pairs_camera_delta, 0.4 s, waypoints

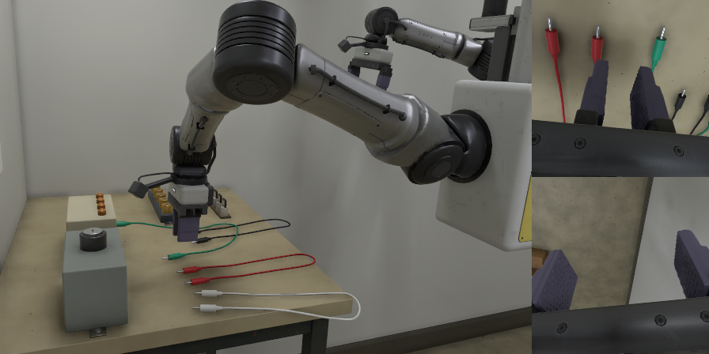R 274 -248 1254, -18 95 25, -59 -31 74, 94. L -159 109 898, -10 97 22, -43 -24 87, 25. Base. Camera 405, 5 -97 -24

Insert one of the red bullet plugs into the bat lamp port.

R: position x=+0 y=+0 z=+0 | L: position x=+24 y=+7 z=-17 rotation rx=+0.0 ry=-0.7 rz=-0.2
